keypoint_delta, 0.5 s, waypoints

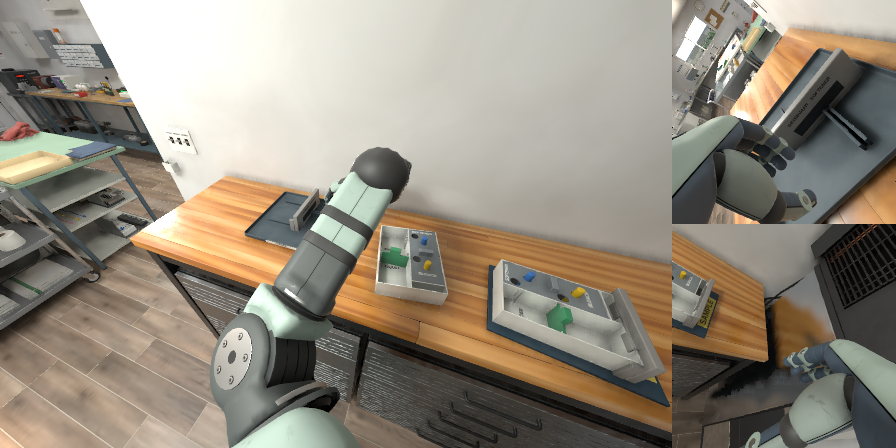R 482 128 -139, 0 100 0, 87 0 50, 81, tips 13 -10 103, 18 89 104, 3 90 105, -11 90 102. L 10 431 614, -8 100 0, 95 8 -31, 32, tips 13 -17 104, 18 -62 105, 3 -62 105, -10 -63 102. Base. Head 60 40. Camera 1585, 0 64 77, 100 0 0

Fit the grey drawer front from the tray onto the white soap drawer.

R499500500t500500500 L382518571498501503490497507t500501500i500500500m500499500r500500500 B500500500
